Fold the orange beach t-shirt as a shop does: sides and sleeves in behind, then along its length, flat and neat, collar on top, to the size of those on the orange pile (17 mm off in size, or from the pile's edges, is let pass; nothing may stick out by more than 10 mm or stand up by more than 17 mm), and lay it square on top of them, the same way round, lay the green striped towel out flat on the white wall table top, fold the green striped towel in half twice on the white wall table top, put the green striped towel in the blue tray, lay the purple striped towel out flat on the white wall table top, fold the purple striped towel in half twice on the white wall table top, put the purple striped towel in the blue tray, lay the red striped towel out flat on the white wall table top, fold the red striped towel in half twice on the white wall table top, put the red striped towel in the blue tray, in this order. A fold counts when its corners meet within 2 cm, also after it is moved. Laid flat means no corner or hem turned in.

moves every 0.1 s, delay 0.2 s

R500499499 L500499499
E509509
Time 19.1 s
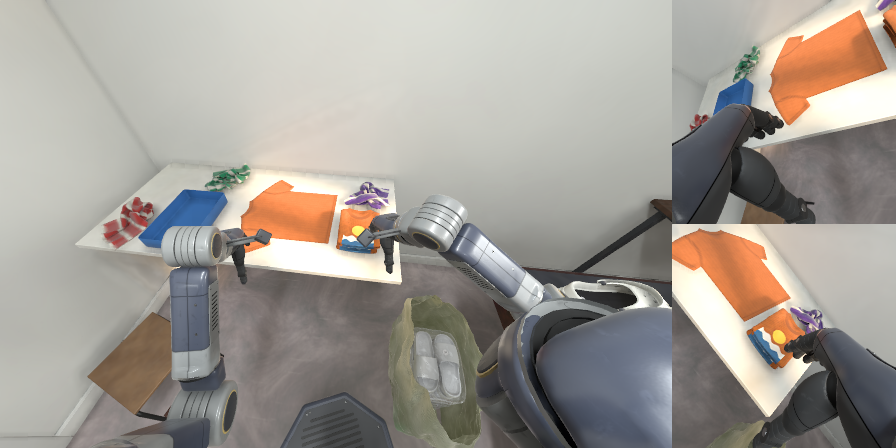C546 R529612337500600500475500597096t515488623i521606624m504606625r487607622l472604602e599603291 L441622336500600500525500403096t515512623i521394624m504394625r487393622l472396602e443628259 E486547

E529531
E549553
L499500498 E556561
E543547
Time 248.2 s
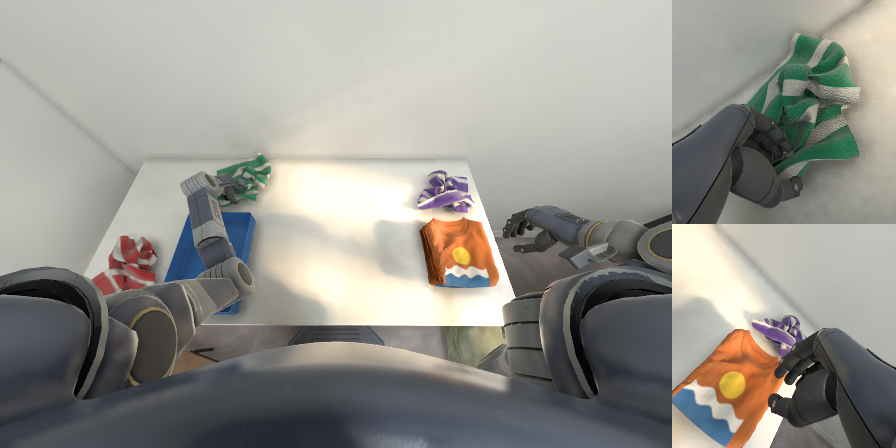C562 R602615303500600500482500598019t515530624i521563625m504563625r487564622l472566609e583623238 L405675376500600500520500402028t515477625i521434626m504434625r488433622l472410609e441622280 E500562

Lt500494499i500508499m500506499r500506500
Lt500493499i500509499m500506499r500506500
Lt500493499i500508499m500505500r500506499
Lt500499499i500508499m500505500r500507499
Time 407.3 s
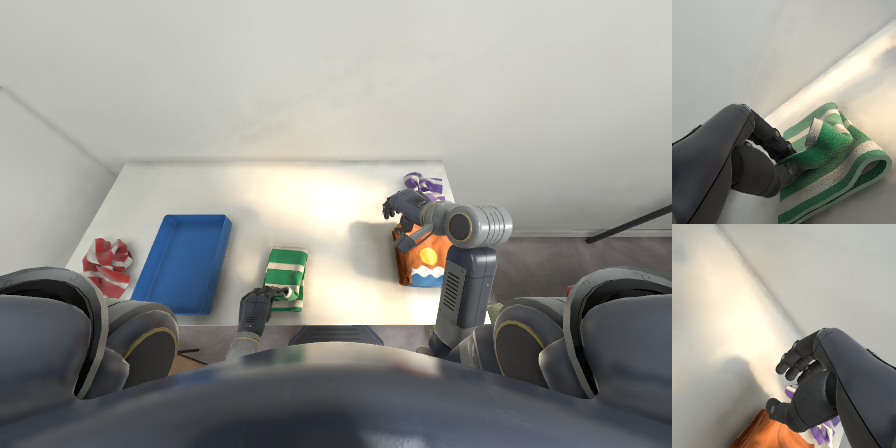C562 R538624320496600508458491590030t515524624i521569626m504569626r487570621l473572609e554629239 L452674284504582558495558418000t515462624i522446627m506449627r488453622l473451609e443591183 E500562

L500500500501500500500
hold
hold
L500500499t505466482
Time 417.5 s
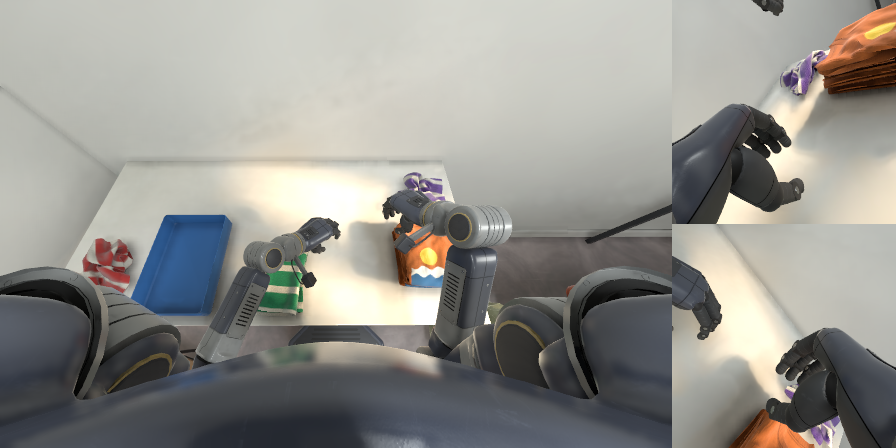C562 R538625320496600508458491590030t515524624i521569626m504569626r487570621l473572609e553629239 L494656321521596516433526430040t515481624i521426626m504426625r488425621l472423609e438624223 E500562

L464496515485482509500e515507528
L462494512486482509500
L462493509488481508500
L464492507489481507500
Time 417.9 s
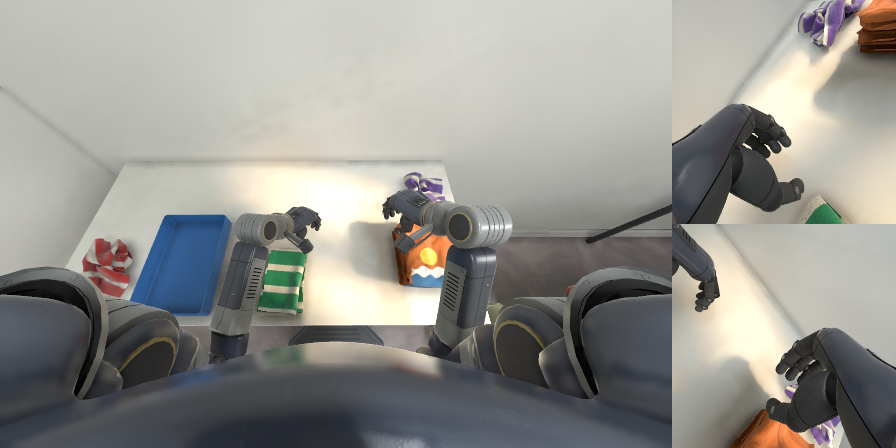C562 R538624320496600508458491590030t515524624i521569626m504569626r487570621l473572609e553629239 L479656328507600496452500412040t515481624i521426626m504426625r488425621l472423609e446628235 E500562

L467491505491482507500
L471492503492484506500
L475492501494487505500
L481493500496489504500
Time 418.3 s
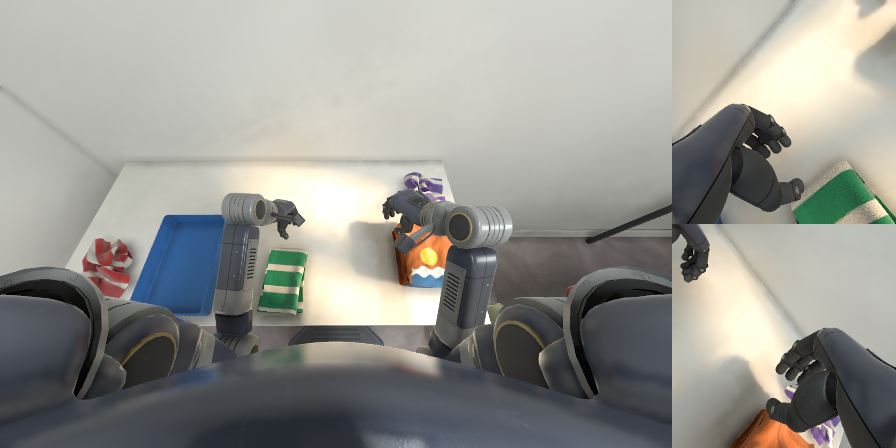C562 R538624320496600508458491590030t515524624i521569626m504569626r487570621l473572609e554629239 L464652330500598481479481404040t515481624i521426626m504426625r488425621l472423609e449630245 E500562

L487495499497492502500
L492497499498496501500e497499506
L496499499499498501500
hold
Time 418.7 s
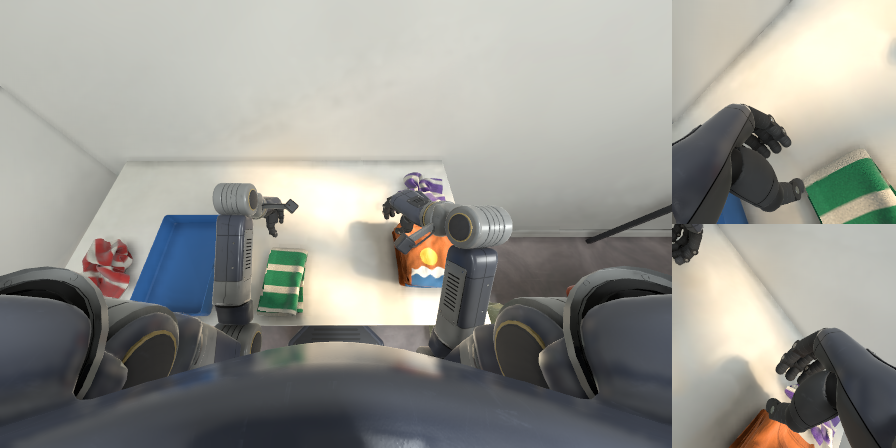C562 R538624320496600508458491590030t515524624i521569626m504569626r487570621l473572609e553629239 L456650330499597475494475403040t515481624i521426626m504426625r488425621l472423609e450630250 E500562

hold
hold
B497500500
B486500500
B472500500
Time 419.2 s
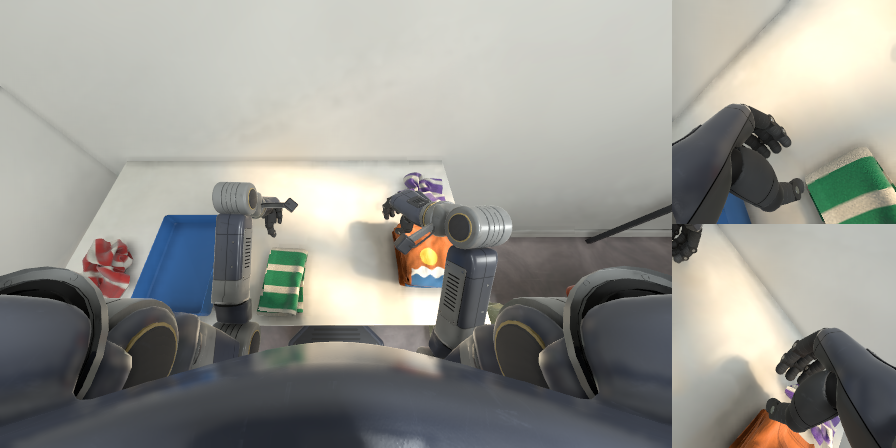C562 R538625320496600508458491590030t515524624i521569626m504569626r487570621l473572609e554629239 L455650330499597474495474404040t515481624i521426626m504426625r488425621l472423609e449630251 E500562

B464500500
B467500501
B481500501
hold
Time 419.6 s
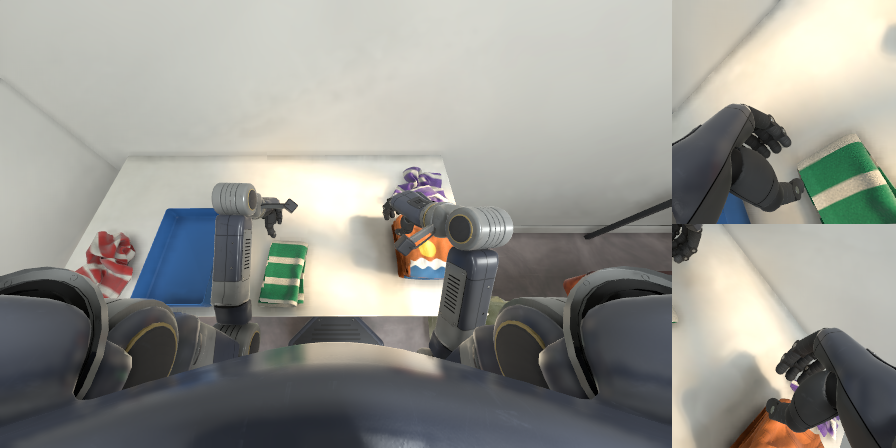C562 R538625318496600508458492590030t515524624i521569626m504569626r487570621l473572609e554629236 L455650329499596474495474404040t515481624i521426626m504426625r488425621l472423609e449629248 E500562

hold
hold
hold
hold
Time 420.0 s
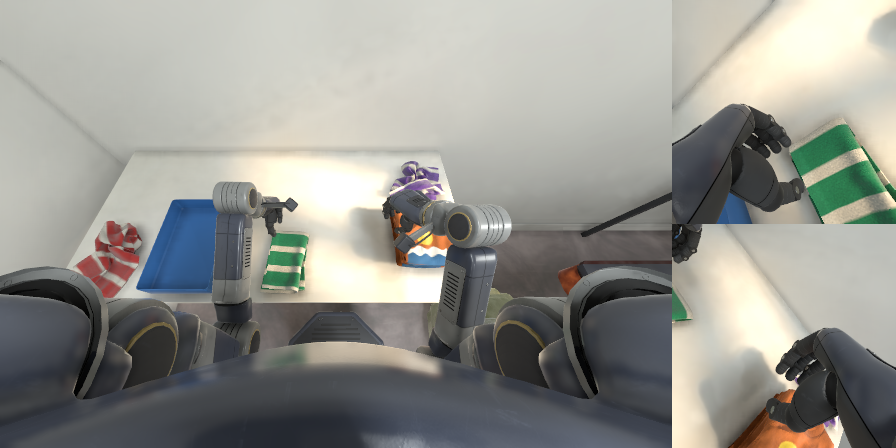C561 R538625321496600508458491590030t515524624i521569626m504569626r487570621l473572609e554629240 L455650331499597474495474403040t515481624i521426626m504426625r488425621l472423609e449630252 E500562

hold
hold
hold
hold
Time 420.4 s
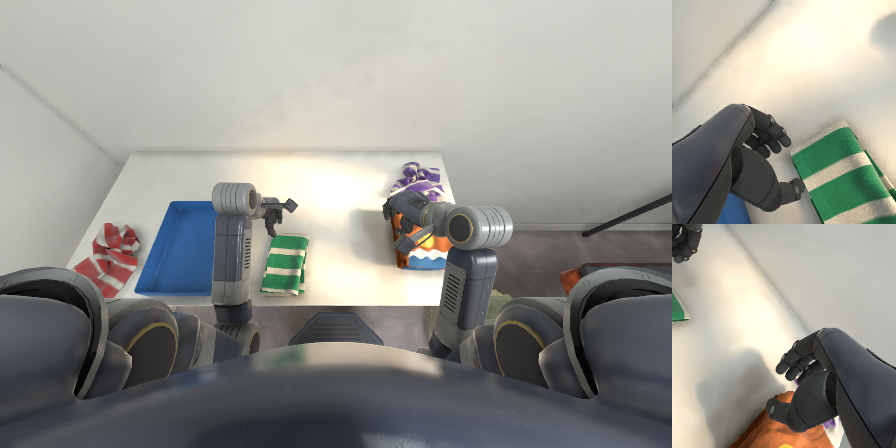C562 R538624320496600508458491590030t515524624i521569626m504569626r487570621l473572609e554629239 L455650330499597474495474403040t515481624i521426626m504426625r488425621l472423609e449630251 E500562

L500502494502500500500t500501500i500499499m500499500r500499500l500499500
L500504485504500500500
L500506476506500500500i500499500
L500509472508500499500
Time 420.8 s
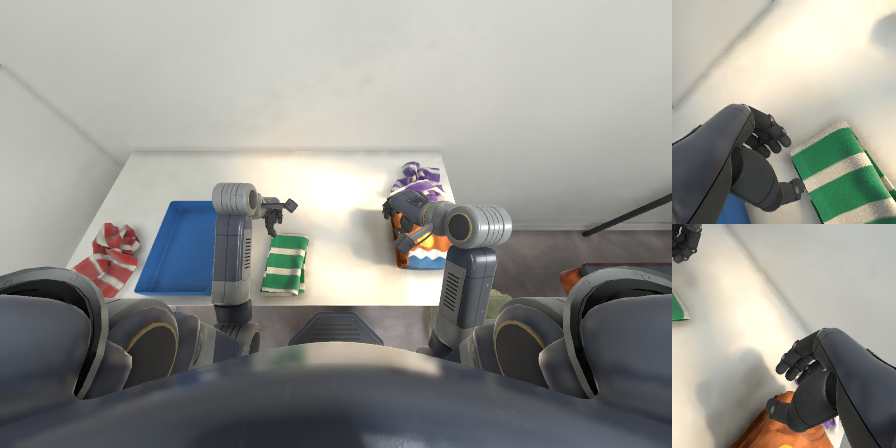C562 R538625320496600508458491590030t515524624i521569626m504569626r487570621l473572609e554629238 L455650329499597475495475403040t515481624i521426625m504426625r488425621l472423609e449630248 E500562

L501513469509500499500
L500515467510500500500
L500515466510500500500
L501515465509500499500
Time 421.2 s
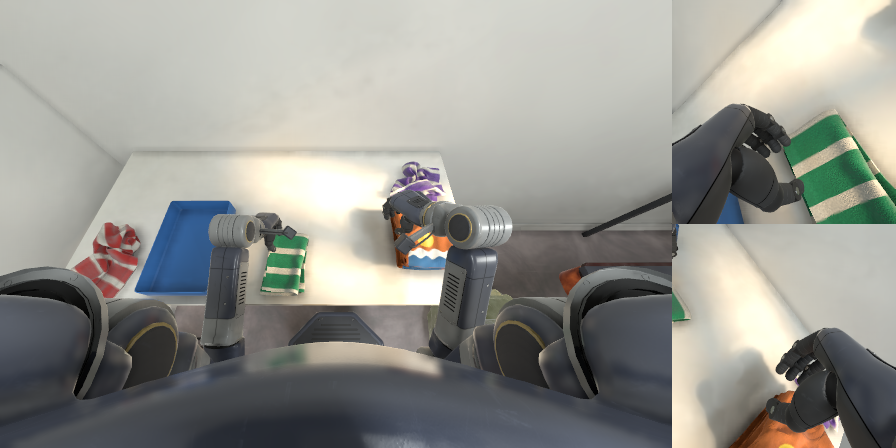C562 R538625320496600508458491590030t515524624i521569626m504569626r487570621l473572609e554629239 L455655319500599486495486401042t515482624i521425625m504425625r488424621l472423609e448627228 E500562

L501516466509500499500
L501517467509500500500
L501517470508500500500
L500515474507500499500
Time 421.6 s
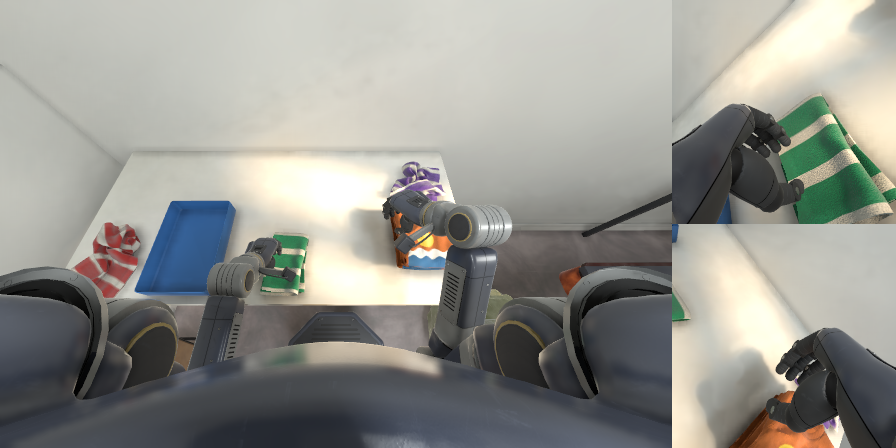C562 R538625320496600508458491590030t515524624i521569626m504569626r487570621l473572609e554629239 L456662305500600500495500400042t515482624i521425625m504425625r488424621l472423609e448613202 E500562

L500512480505500499500
L500509485504500500500
L501505492
hold
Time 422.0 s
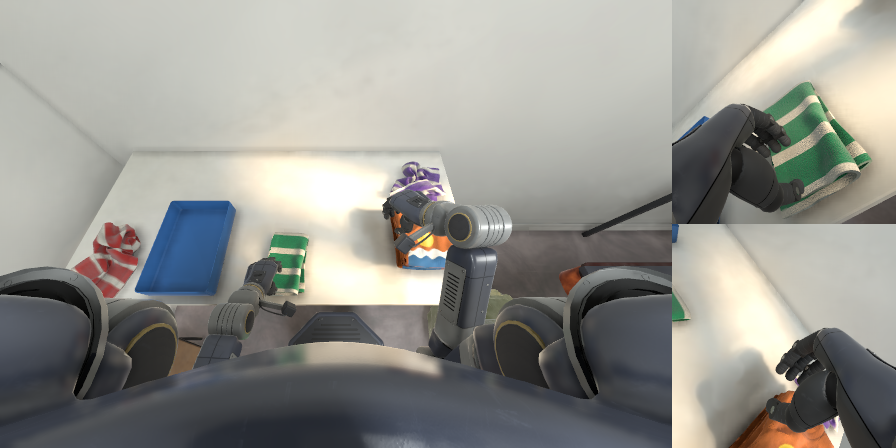C562 R538625320496600508458491590030t515524624i521569626m504569626r487570621l473572609e553629239 L456668294501599510495510401042t515482624i521425625m504425625r488424621l472423609e447600188 E500562

hold
hold
hold
hold
L499499500
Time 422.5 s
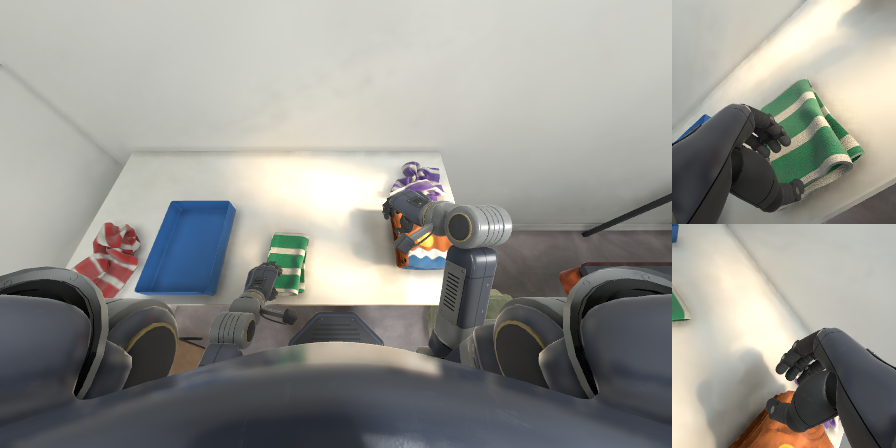C562 R538625320496600508458491590030t515524624i521569626m504569626r487570621l473572609e554629239 L456669292501599512495512401042t515482624i521425625m504425625r488424621l472423609e448598187 E500562

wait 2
L500500500
hold
Lt500497500i500503500m500503500r500503500l500503500
L500500498503500500500t500491499i500505499m500502500
L499501496506500500500t500498500i500502500m500502500l500502500
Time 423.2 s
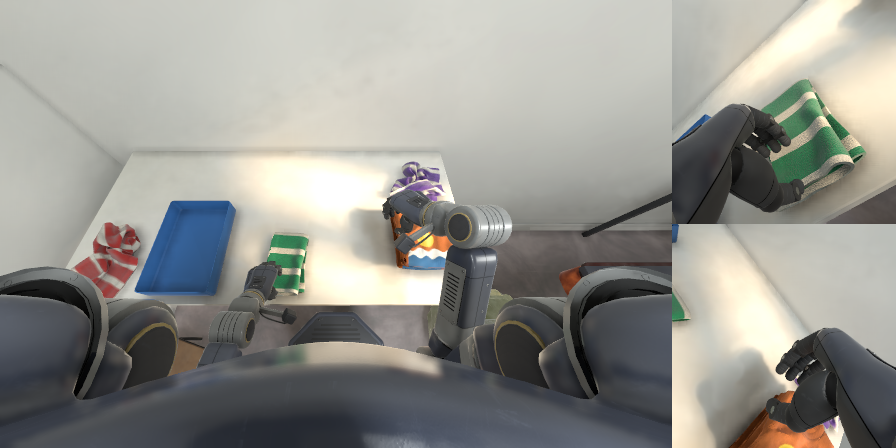C562 R538625320496600508458491590030t515524624i521569626m504569626r487570621l473572609e554629239 L456669292501599512495512401041t515482624i521425625m504425625r488425621l472423609e447598187 E500562

L499502493508500500500t500490498i500505499m500503499
L499503492510500499500t500503501i500499501m500501501
L499505491512500499500m500500501
L499507492512500499500
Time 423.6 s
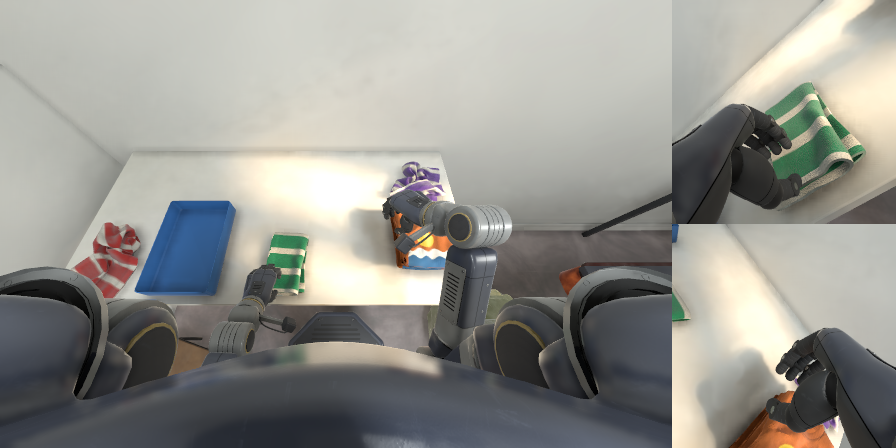C562 R538625320496600508458491590030t515524624i521569626m504569626r487570621l473572609e554629239 L456670291501598522495522402029t515473623i521430625m504429624r488427621l472425609e447594185 E500562

L499509493511500500500t500502500
L500510494510500500500
L500512495508500499500
L500513497507500499500
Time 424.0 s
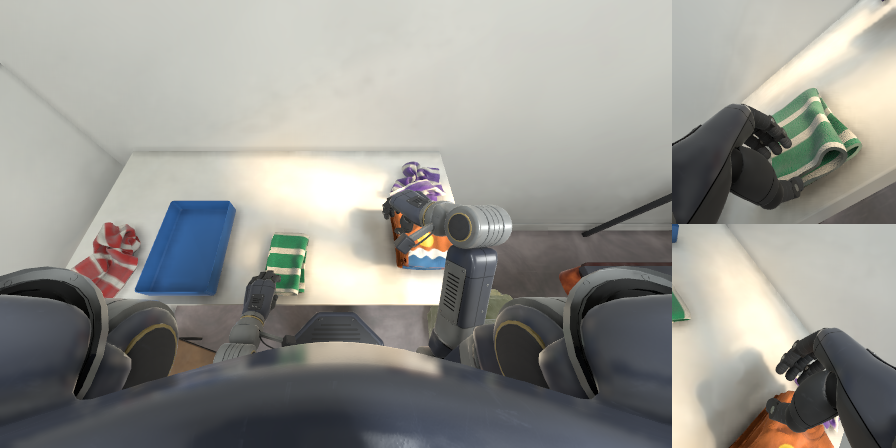C562 R538625320496600508458491590030t515524624i521569626m504569626r487570621l473572609e554629239 L455673289502592538495538408036t515479624i521428626m504428626r488427621l472425609e446591183 E500562

L500512498505500500500
L500509499503500500500
hold
L500501500
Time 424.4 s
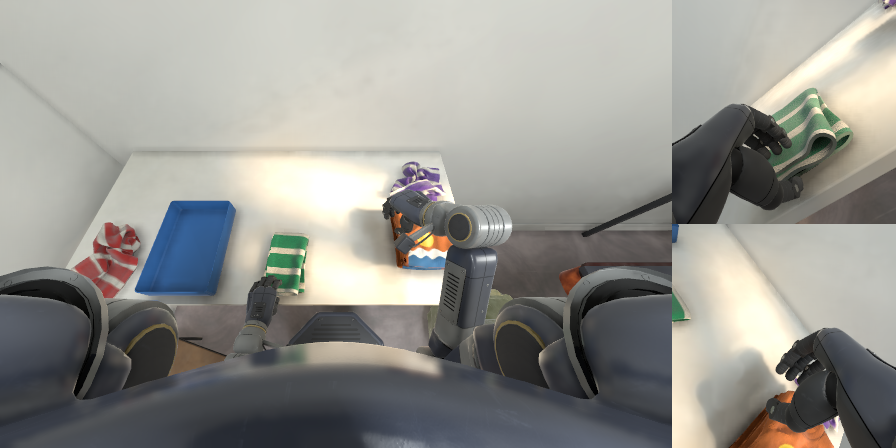C562 R538625320496600508458491590030t515524624i521569626m504569626r487570621l473572609e554629239 L455678287502589546495546412036t515479624i521428626m504428626r488427621l472425609e446593184 E500562

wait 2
L500500502t500495500i500507500m500506500r500504500l500505500
L500500505
L500499506t500495500i500507499m500506499r500504500l500505500
L500498506t500496500i500507499m500506499r500504500l500505500
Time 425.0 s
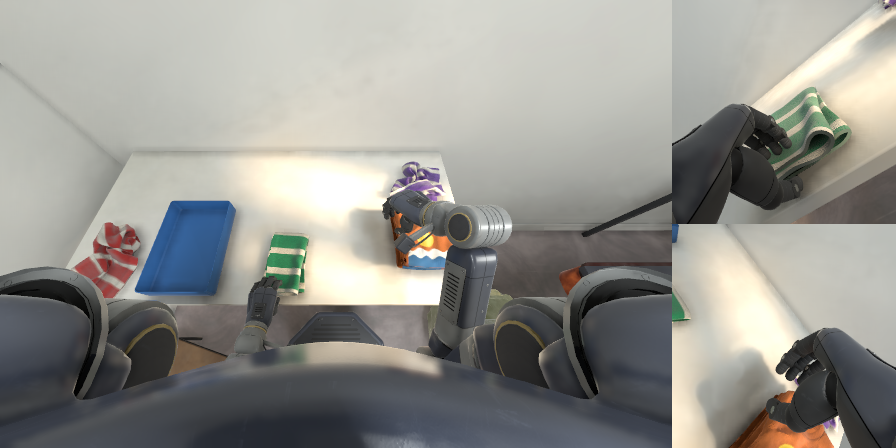C562 R538625320496600508458491590030t515524624i521569626m504569626r487570621l473572609e554629239 L455679288503588547496547412033t515478624i521429626m504429626r488428621l472426609e446594185 E500562

L500498505t500496500i500506500m500505500r500504500l500505500
L500498503t500496500m500504500r500504500l500505500
L500498502t500496500i500505500m500504500r500504500l500506500
Lt500496500i500506500m500505500r500504500l500506500
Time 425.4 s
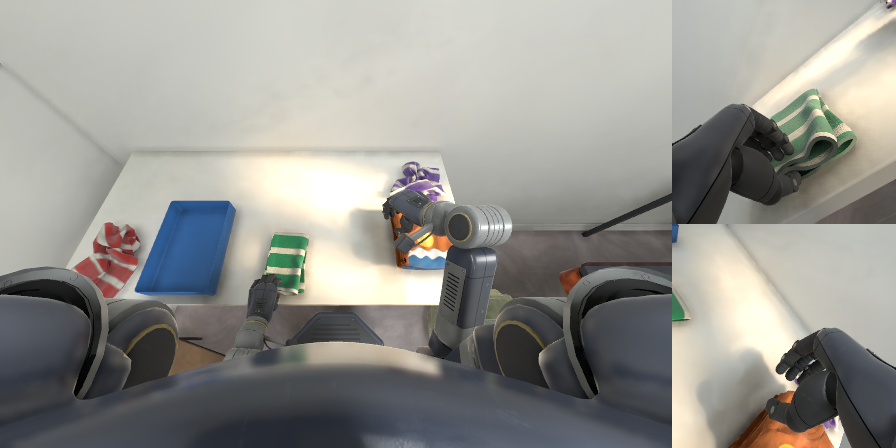C562 R538625320496600508458491590030t515524624i521569626m504569626r487570621l473572609e554629239 L455678291503588547496547412018t515472624i521439625m504438625r488434621l472434609e446596185 E500562

Lt500495500i500506500m500505500r500504500l501506500
Lt499495500i500506500m500505500r500504500l501506500
Lt499495500i500507499m500505500r500504500l500506500
L500500500t500494500i500508498m500505500r500504500l500506500
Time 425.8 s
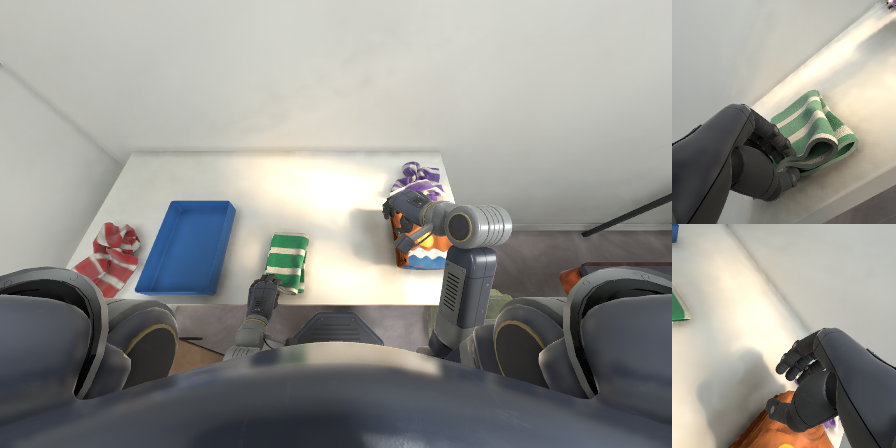C562 R538625320496600508458491590030t515524624i521569626m504569626r487570621l473572609e554629239 L455678291503588547496547412008t516467625i521445626m504443625r488439621l472441609e446596186 E500562

Lt500492499m500506499r500504500l500506500
Lt500497499i499504499m500507499r500504500
Lt500493498i499505498m500503498r500507500
Lt502477492i498513495m500506496r500508500
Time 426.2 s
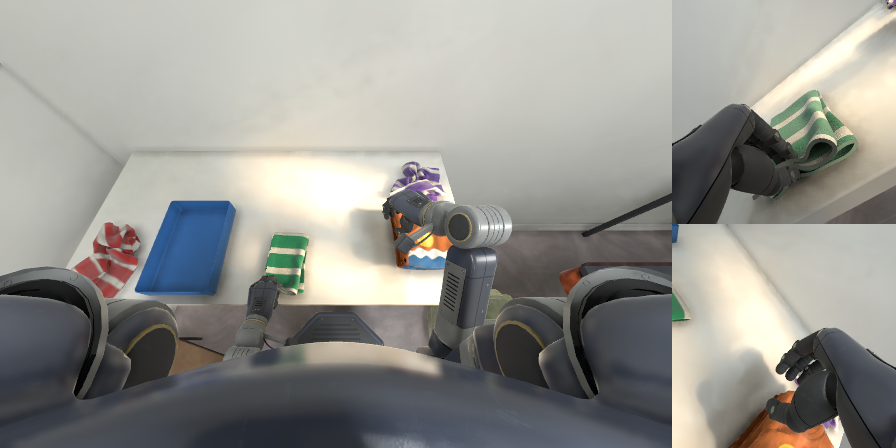C562 R538625320496600508458491590030t515524624i521569626m504569626r487570621l473572609e554629239 L455678291503588547496547412004t515466626i522448626m504446627r488444621l472449610e446596186 E500562

Lt504463484i498518492m501509494
Lt505456478i498523489m501512494
Lm501512494
hold
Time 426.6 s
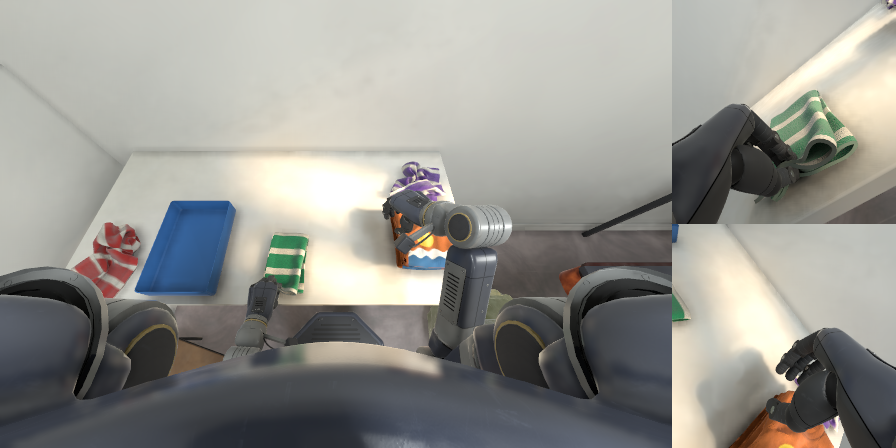C562 R538625320496600508458491590030t515524624i521569626m504569626r487570621l473572609e553629239 L455678291503588547496547412002t515465625i521449626m504448626r488452622l472451609e446596186 E500562

L500500500
L500496501
L500492503501500500500
L500489505502500500500t506458478i498525488m503512494
